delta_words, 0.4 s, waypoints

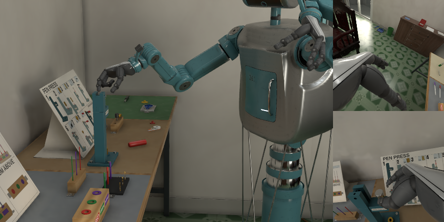R -220 368 1717, -30 63 -72, -92 2 40, 25, tips 15 18 124, 15 75 126, 6 43 74. L 355 187 1329, -71 62 -32, -61 -33 72, 96, tips 15 12 123, 21 -106 124, 4 -106 125. Base. Camera 628, 0 25 97, 100 0 0

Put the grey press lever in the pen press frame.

R right 7 up 14 away 16 tipaway 0 close 1t500500500i499501500m500499501 L right 0
